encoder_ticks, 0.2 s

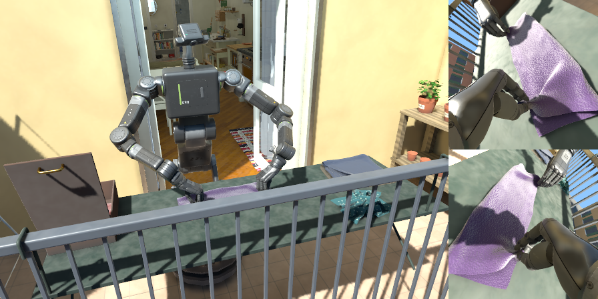R joints 53 28 -74 73 90 -54 -60, 468 -64 792, 3 0 -100, 0 100 0, 0, tips 13 39 124, 24 50 125, 4 52 126, -12 47 122, -28 49 109. L joints 37 49 -51 78 95 -62 -75, 445 273 792, 3 1 -100, -14 99 1, 0, tips 8 -38 124, 17 -52 125, 3 -54 127, -13 -47 122, -28 -49 109. Torso joints 358. Base. Camera 1698 -135 1623, -89 16 -42, 19 98 -4
2648,2368,1207,2883,3076,1439,1367,0,13,39,124,24,50,125,4,52,126,-12,47,122,-28,49,109,2464,2605,1469,2930,3129,1343,1192,0,8,-38,124,17,-52,125,3,-54,127,-13,-47,122,-28,-49,109,358,0,0,2048

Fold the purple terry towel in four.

2646,2365,1208,2873,3081,1436,1352,0,19,65,112,20,36,119,5,42,121,-12,47,122,-28,49,109,2464,2600,1469,2918,3133,1336,1172,0,19,-68,111,20,-37,118,5,-43,121,-13,-47,122,-28,-49,109,358,0,0,2048
